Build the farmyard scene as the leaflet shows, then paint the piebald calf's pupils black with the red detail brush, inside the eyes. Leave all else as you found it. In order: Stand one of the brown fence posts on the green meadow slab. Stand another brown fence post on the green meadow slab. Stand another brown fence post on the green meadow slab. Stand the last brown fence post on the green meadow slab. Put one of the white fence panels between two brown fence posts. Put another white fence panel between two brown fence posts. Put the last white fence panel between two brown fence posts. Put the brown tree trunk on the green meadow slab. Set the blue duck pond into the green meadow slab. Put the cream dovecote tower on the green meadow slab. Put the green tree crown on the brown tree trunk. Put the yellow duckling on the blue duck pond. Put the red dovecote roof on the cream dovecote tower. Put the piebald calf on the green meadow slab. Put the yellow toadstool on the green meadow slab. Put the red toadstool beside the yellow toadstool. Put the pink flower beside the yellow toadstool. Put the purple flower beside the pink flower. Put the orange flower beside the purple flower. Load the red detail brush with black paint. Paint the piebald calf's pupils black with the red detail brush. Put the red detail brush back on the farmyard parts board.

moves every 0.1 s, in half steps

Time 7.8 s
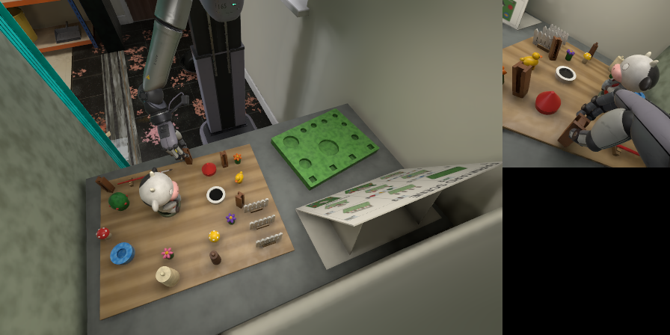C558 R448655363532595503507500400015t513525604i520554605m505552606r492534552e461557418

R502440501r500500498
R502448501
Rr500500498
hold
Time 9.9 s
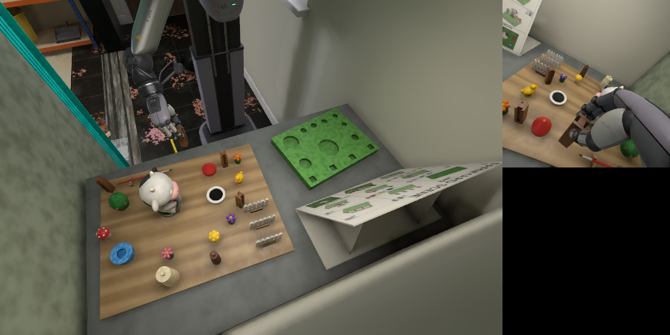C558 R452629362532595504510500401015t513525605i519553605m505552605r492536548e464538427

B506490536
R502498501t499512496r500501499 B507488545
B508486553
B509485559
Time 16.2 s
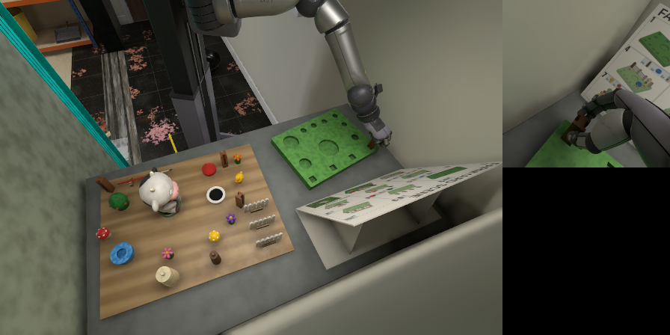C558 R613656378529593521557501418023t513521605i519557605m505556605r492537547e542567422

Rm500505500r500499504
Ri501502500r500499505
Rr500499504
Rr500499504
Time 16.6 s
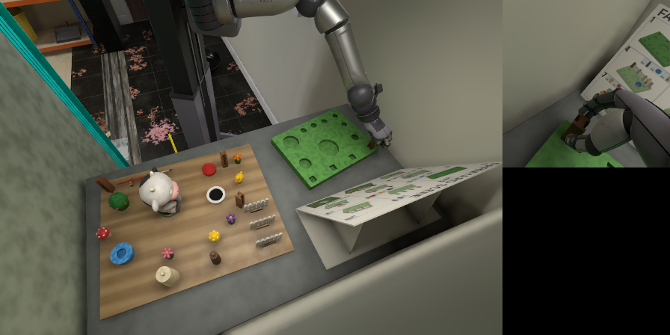C558 R613656377529593521557501418033t513516605i520562605m505562605r492535552e542567422

hold
hold
R482460497500502503500t500499500i500501500m500502500e494462508
R461424489499504504500e487426510
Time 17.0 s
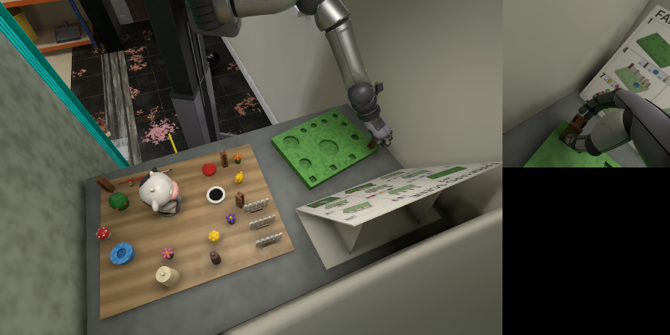C558 R612653377528594521556502417034t513516605i520563605m505563605r492534555e542565422

R429412478500506507500e480408520
R401426469500508510500
R384440461499510512500
R378446459500510513500
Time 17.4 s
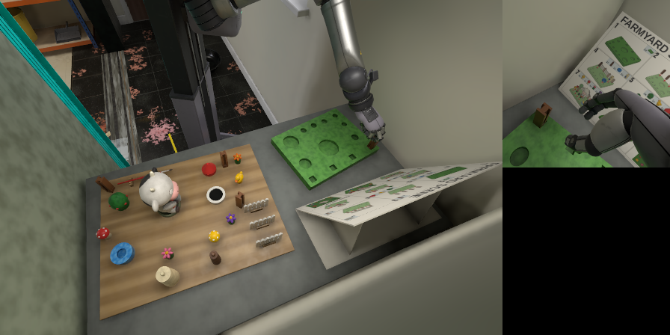C558 R596640371524595519552504415035t513516605i520563605m505564605r492534555e538550426

R377448458500512513500
R375448457499512514500e467436501
R375448457499512514500e466442499
R375448460499512514500
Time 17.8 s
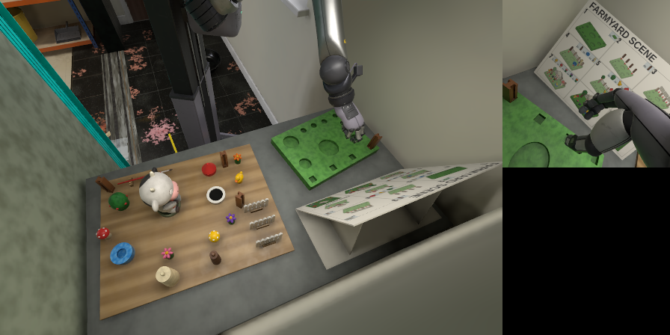C558 R577632364519597518546507412035t513516605i520563605m505564605r492534555e533539427

R375448460500512513500
R375452460500510513500
R375458460500510513500
R373464463499510514500
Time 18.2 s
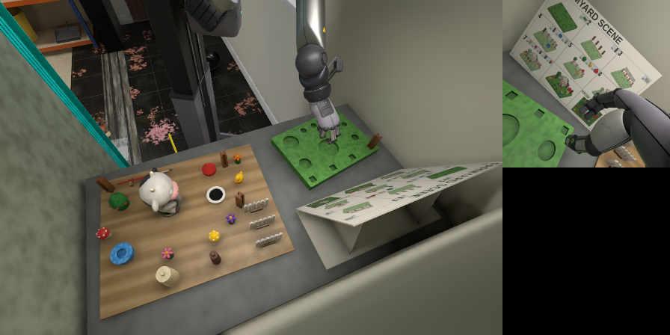C558 R552623356512598517539511408035t513516605i520563605m505564605r492534555e526530425

R370472463499512514500
R369480468498512513500
R367488471498512513500
R367494471498512513500
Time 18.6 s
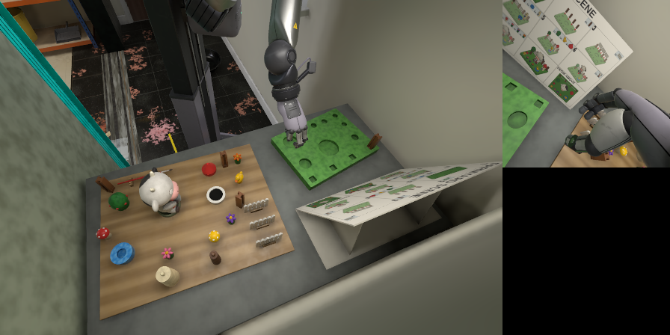C558 R532620351507599515532512406035t513516605i520563605m505564605r492534555e520525421

R366498473498512513500e485492464
R366500473498512513500e485496459
R365500477496512512500e483498455
R365498480496512512500e480498450
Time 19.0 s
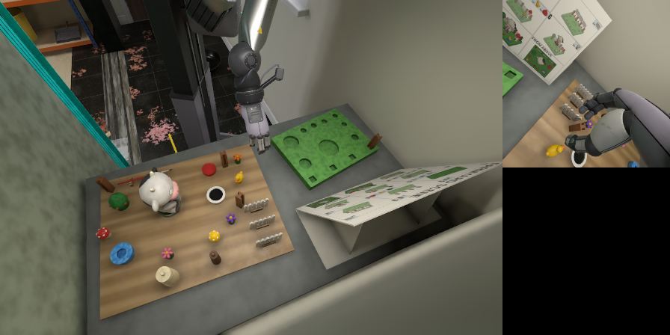C558 R505620345500599513523513404035t513516605i520563605m505564605r492534555e517523414

R363498483496512512500e479500447
R365498484496512512500
R364500489496512512500
R364500489496512512500
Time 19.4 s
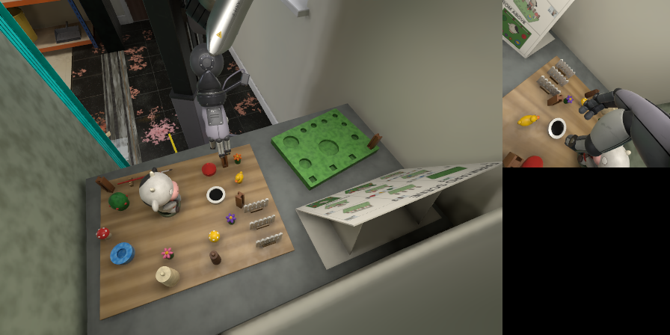C558 R481620342494599512516512402035t513516605i520563605m505564605r492534555e513523404

R363498490496512512500
R366498490496510512500
R364498492495510514500
R364498492495512514500
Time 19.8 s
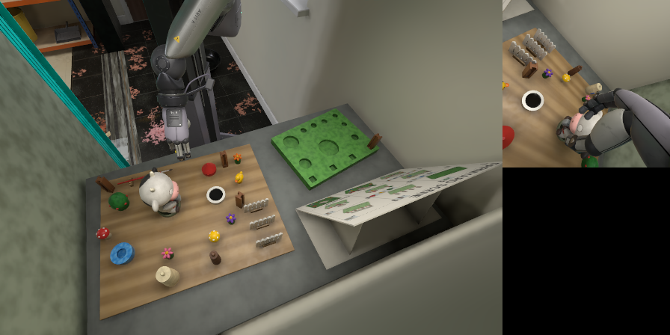C558 R457620340488599510508511401035t513516605i520563605m505564605r492534555e505525392

R363498490495512514500
R364500489496512512500
R366502490496512512500
R366506490496512512500
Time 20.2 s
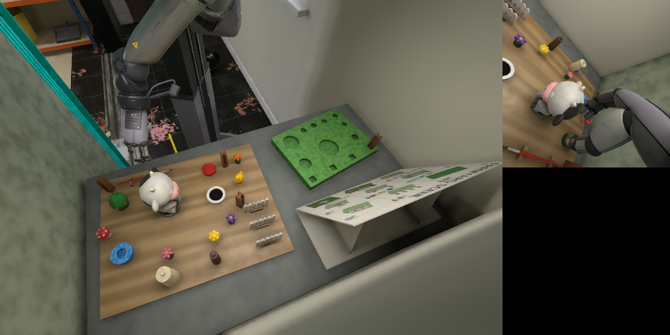C558 R433620338482598509500509400035t513516605i520563605m505564605r492534555e495530380

R369518492493512512500
R370532493493512512500
R376550495493512512500
R384564496493512512500
